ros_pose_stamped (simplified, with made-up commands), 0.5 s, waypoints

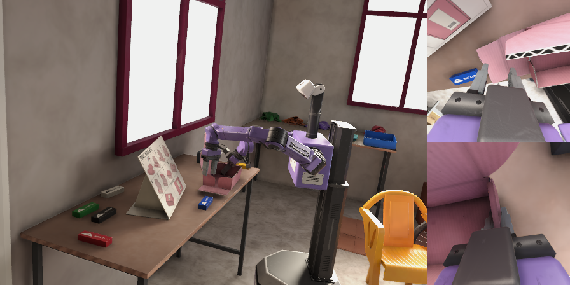R 511 -66 25, 54 -12 -83, -23 -97 -1, 13. L 585 242 110, 2 5 -100, -67 -74 -5, 46. Base. Camera 490 2154 731, 4 -97 -23, -99 -7 9
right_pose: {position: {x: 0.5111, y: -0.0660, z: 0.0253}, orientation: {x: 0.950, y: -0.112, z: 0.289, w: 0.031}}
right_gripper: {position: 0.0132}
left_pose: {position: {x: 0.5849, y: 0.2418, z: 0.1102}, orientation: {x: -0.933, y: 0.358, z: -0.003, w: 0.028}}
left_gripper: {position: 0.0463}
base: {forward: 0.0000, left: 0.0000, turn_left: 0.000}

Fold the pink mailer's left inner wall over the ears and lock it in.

right_pose: {position: {x: 0.5116, y: -0.0663, z: 0.0242}, orientation: {x: 0.950, y: -0.113, z: 0.290, w: 0.032}}
right_gripper: {position: 0.0088}
left_pose: {position: {x: 0.6098, y: 0.3122, z: 0.0529}, orientation: {x: -0.993, y: 0.115, z: -0.003, w: 0.042}}
left_gripper: {position: 0.0313}
